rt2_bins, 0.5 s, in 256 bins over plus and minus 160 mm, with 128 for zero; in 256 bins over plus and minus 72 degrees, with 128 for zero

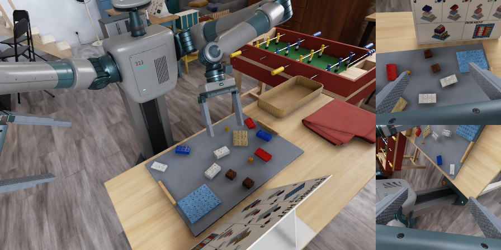R 509 -443 386, -33 66 -68, 23 -64 -74, 128. L 575 40 220, 52 -18 -84, -3 -98 19, 128. Camera 989 -352 732, -66 38 -65, 57 82 -10

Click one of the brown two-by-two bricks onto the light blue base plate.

0 129 128 128 128 128 128 0 163 116 36 143 170 146 161
